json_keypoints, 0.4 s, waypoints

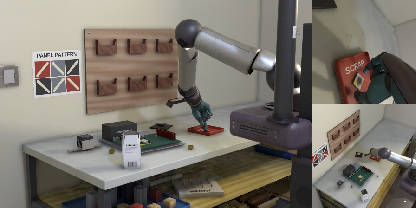R 571 -117 21, -29 -30 -91, 71 -71 0, 29, tips 14 16 124, 15 77 125, 6 44 72, -10 40 63, -22 40 56. Base. Camera -819 1132 445, 81 -57 -17, -58 -82 0
{"arm": {"points": [606.5, -81.5, 130.2, 554.0, -99.9, 21.0, 588.7, -134.5, 21.2], "thumb": [14.4, 16.5, 124.4], "index": [14.7, 76.8, 125.3], "middle": [6.3, 44.1, 72.3], "ring": [-9.8, 40.4, 63.2], "little": [-22.0, 39.7, 56.0]}, "base": [0.0, 0.0, 0.000]}

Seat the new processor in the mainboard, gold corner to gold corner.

{"arm": {"points": [614.1, -77.7, 151.0, 561.5, -96.0, 41.9, 596.4, -130.9, 42.1], "thumb": [14.5, 16.5, 124.5], "middle": [6.3, 43.8, 74.3], "ring": [-9.7, 40.4, 66.4], "little": [-21.9, 39.7, 59.1]}, "base": [0.3, 0.0, 0.000]}
